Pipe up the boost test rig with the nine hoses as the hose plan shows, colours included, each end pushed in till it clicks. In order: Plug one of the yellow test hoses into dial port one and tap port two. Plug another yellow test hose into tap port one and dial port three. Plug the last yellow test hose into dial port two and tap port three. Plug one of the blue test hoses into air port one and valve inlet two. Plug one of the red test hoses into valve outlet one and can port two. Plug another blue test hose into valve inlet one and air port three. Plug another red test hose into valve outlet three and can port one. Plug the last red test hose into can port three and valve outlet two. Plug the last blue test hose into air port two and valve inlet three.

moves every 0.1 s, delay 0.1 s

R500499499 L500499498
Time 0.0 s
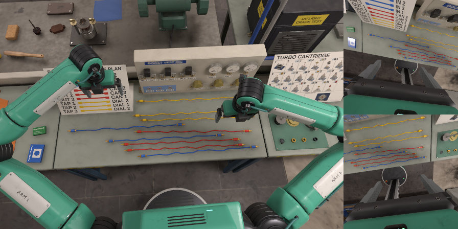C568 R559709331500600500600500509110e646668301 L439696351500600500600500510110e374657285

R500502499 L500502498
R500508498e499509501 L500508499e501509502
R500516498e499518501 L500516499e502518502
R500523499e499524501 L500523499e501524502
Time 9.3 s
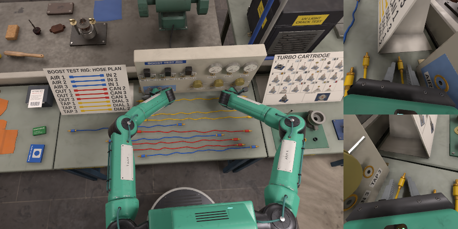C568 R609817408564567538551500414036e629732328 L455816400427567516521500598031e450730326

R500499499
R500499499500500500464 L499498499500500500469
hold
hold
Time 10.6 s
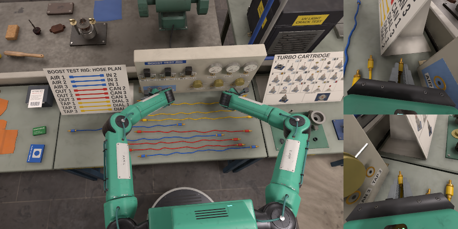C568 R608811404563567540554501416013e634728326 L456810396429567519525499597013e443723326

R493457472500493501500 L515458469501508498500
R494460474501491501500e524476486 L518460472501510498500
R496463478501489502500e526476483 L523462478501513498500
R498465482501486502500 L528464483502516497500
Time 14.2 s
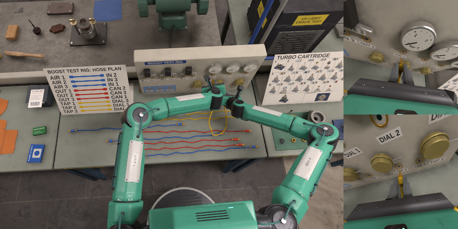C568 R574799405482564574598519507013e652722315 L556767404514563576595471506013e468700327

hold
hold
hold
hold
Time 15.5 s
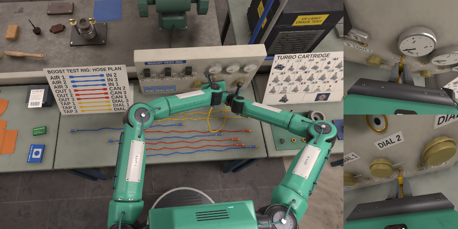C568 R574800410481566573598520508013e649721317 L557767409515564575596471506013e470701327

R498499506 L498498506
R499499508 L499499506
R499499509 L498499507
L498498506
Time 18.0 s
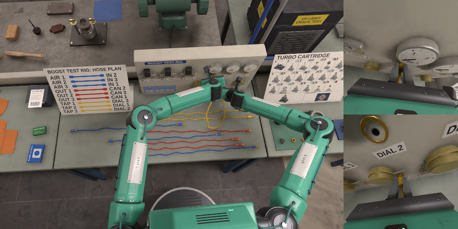C568 R574800414480570569598519508013e645716321 L556767414515565575596471506013e472703327

R498498512506502500500
R498498512503503500500
R498497512501503500500
R498497512502501500500
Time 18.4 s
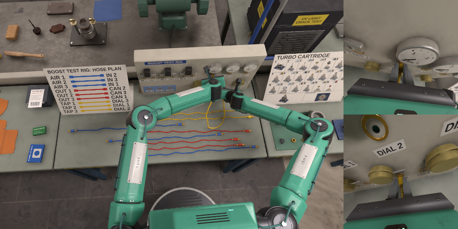C568 R574800414481568571598520507013e645719320 L556767414515565575596471506013e472703327

R498498512504499500500 L498498500501500499500
hold
hold
R499497506503500500500
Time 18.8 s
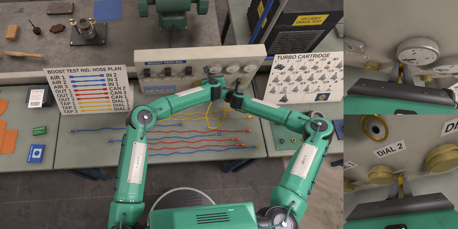C568 R574800414481568571598519507013e645719320 L556767414515565575595471506013e472703327

R499497501
R499497500
R498497500502500500510
R498497500502499501508
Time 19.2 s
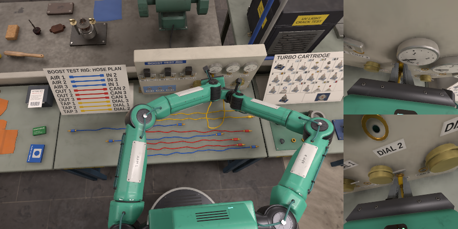C568 R574800414481567572598519507013e646719320 L556767414516565575595471506013e471703327

hold
R500499498501500500500
hold
R499499499
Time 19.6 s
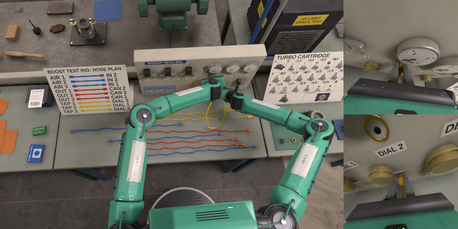C568 R574800414480566573598520508021e647720319 L556767414516565575595471506013e471703327

R499499499501501500500
R499499499
R499499499501501500500
R499499499501501500500
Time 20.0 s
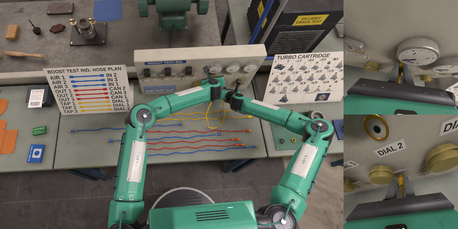C568 R574800414481565574598520507021e647721319 L556767414516565575595471506013e471703327

hold
hold
hold
R500499499500500500479
hold
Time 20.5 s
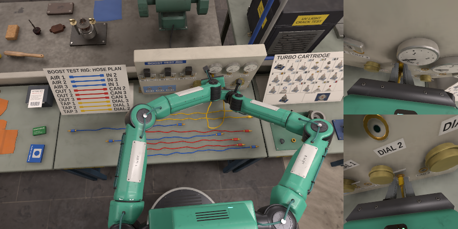C568 R574800414482565574598520507021e647721319 L556767414516565575595471506013e471703327

hold
hold
R499498501
R499498505499500499500
R498498508
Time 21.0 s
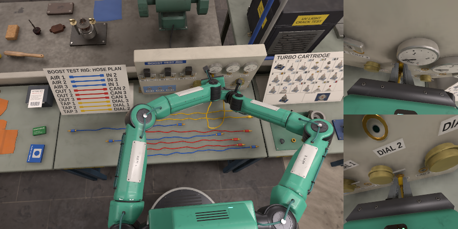C568 R574800414481565574598520507013e647721319 L556767414516565575595471506013e471703327

R498498510
R499499512 L499498500
hold
hold
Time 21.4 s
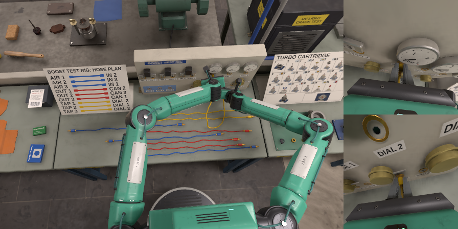C568 R574800414482567572598519507013e646720320 L556767414515565575595471506013e472703327

R499499506
R499499502
R499499499 L499498498
R499499498 L499498497
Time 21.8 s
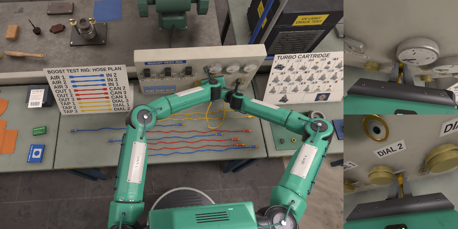C568 R574800414482566573598519507013e646720320 L556767414515565575595471506013e472703327

L498498497
hold
hold
R499498500500500500500 L498498499
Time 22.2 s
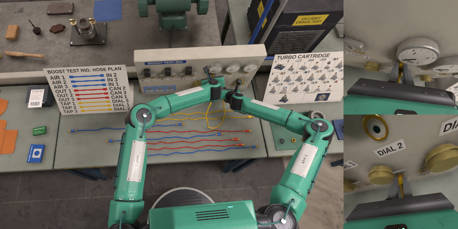C568 R574800414482565573598519507013e647721319 L556767414515564575595471506013e471703327

R499498501500500500510 L499498500500500500510
R499498501500500500506 L499498500500500500506
hold
hold
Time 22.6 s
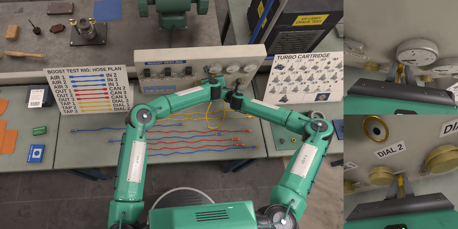C568 R574800414482566573598520507019e647721319 L556767414516565575595471506023e472703327

hold
hold
hold
hold
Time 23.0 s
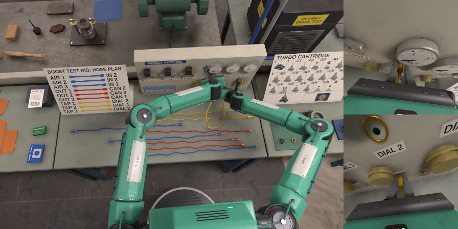C568 R574800414482566573598520507019e647720319 L556767414515564575595471506019e472703327

hold
R501490489 L496490488
R504480478500500500505e513487491 L493482477500500500505
R509473471500500499500 L487480470500500501500
R512471468500500498500 L482484466500500502500
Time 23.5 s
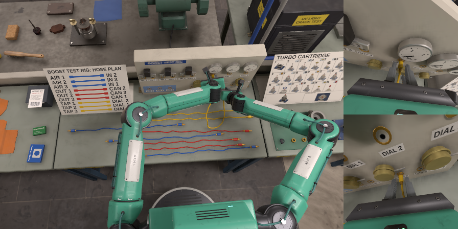C568 R576793407482566573598519507024e653716315 L554762407515564575596471505024e466696327

R515469467500500498500 L475489464500500504500
R517466466500500497500 L470492461500499505500
R519464465500501497500 L466493460499498505500
R520464465500502497500 L463494460499497505500
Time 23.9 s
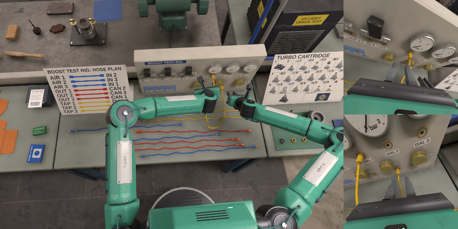C568 R582781395484566574598516507024e661711307 L544758393511565575597476506024e457690325

R520469469500506497500e517486477 L458496464499494504500e474481491
R519473476499510497500 L452498470498490504500e476484491
R515481486499514497500 L449501480498486504500
R513489494499517498500 L448504489498483503500
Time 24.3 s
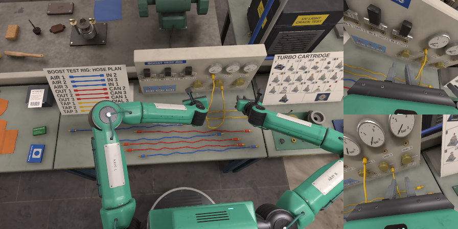C568 R591768383495567574599512496024e669705296 L526757379500566575597482516024e445682321

R510494500499519498500 L449506495497481502500
R510496502498519498500 L450506497497480502500
R508497501499519499500 L452506497498480502500
R508498500499519499500 L454507497498480502500
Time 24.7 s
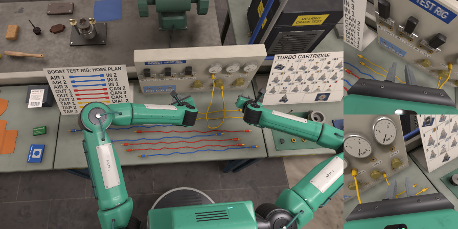C568 R596766384519568571594509466024e665703302 L503760377475569568588486546024e435681319

R507500501499519498500 L457508497498481502500
R506503501499519498500 L458510497499481502500
R505506501499519499500 L460512498499481502500
R504509501499519499500e479500521 L463513498498481502500
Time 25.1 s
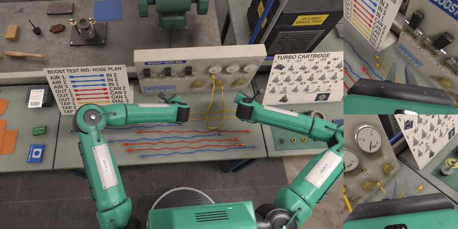C568 R600768384539569562581507441024e658704310 L485764377456569557572490569024e431684318

R503511501499519498500e477503522 L467515498498481502500
R502512500499518498500e475507522 L469517498498481502500
R501515500499519499500 L470519498499481502500
R500516500499519499500 L472519498499482501500
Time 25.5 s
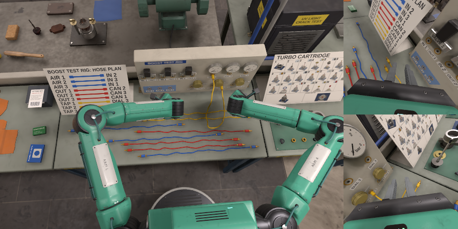C568 R601773385554568550564505424024e651705316 L473771377442569542553494584024e430688319

R500517500499519499500 L472519498499481501500
R500516500499518499500 L472519498498481502500
R500518499499518499500 L473521498498481502500
R500520499499518499500 L475523498499482502500
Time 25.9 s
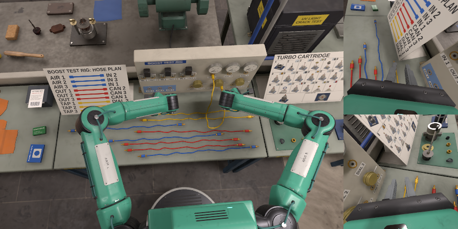C568 R601782386567568529538502407024e639711324 L460781376430569520524497597024e430698321

R503527500499518499500 L476529498499482501500
R506533500499518498500 L479535497498482501500
R508536500499515498500 L484537498499485501500
R507533500500512499500 L489534498499488501500
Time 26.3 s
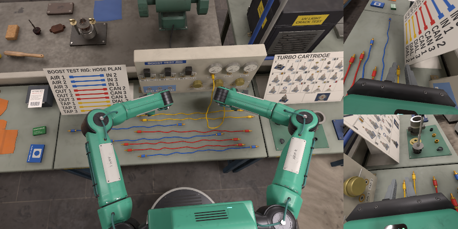C568 R603793386574567511515500401024e633718328 L452793376426568501501500600024e431707323

R505520499500507500500 L494520498500494501500
R502506498
hold
L500498498500500500500
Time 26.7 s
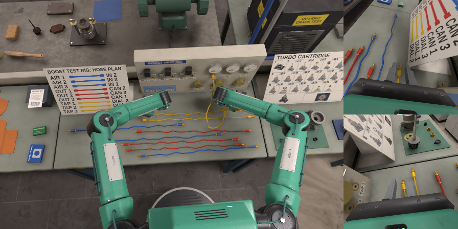C568 R605801386574567505506500400024e629724329 L450800376426567495493500600024e433714324

hold
R500502499 L500502500
R500512498500501500500 L500512500
R501523496 L500522500
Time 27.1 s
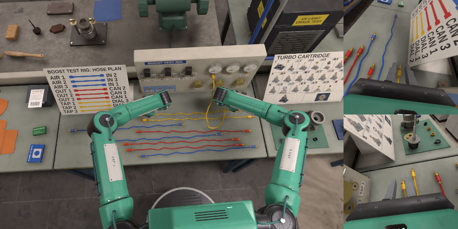C568 R605802386574567505506500400024e629725329 L450801376426567495493500600024e433715324

R501529496500501500500 L500528500
R501528498 L499527500
R500521498501501500500 L500521499
R499515498 L500515499
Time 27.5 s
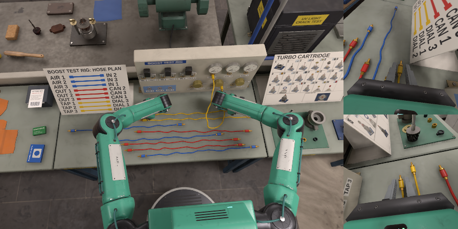C568 R605815385574567503504500400024e626732329 L450814376426567494493501600024e437724324

R499506499 L500507499
hold
R499500499
R499500499500500500476 L499500498500500499476
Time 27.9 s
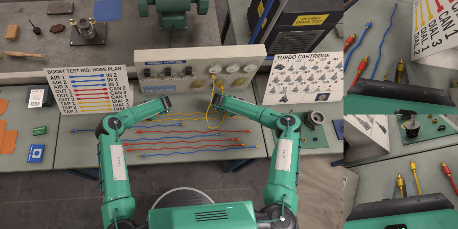C568 R605816385575567503504500400024e625733329 L450816376426567495493500600024e438725324

hold
hold
L500500499
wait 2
R496482499500496501500 L504483499500503500500
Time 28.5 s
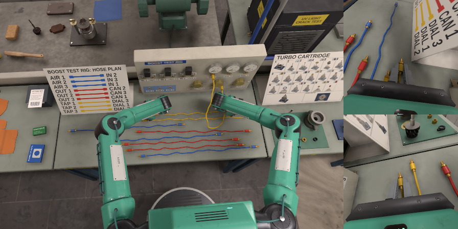C568 R605817385575566503504500400013e625733329 L450816376426567495493500600013e438725324

R492463499500493501500 L508465499500507500500e495472501
R490450498500490500500 L512451499501510499500
R490448496500488499500 L515449498501512499500
R494450496500485499500 L520452498501514500500
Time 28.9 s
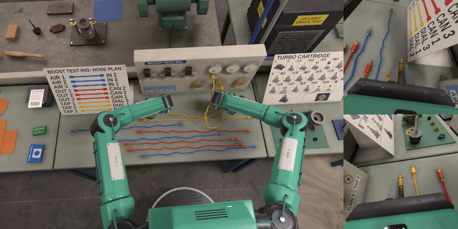C568 R602802385573567512516500401013e631722329 L454801376426568504505499600013e434710324

R499457496500483500500 L525460498500517500500
R503465496500481500500 L529467497500519499500
R506470496500481500500 L530472496501519499500
R506473495500481499500 L529476495501518499500
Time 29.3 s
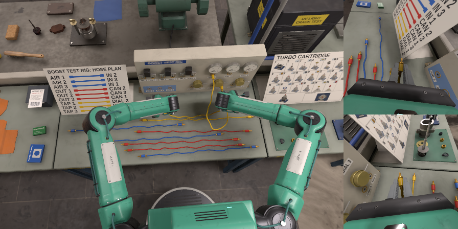C568 R601786384569567528538500407013e639713325 L464786376430568521527498596013e434701323

R505473495500481499500 L529476496501519499500
R505474495500481500500 L529477496501519499500
R505475495500481500500 L530477496501519499500
R504476496500481500500 L533480497501519499500
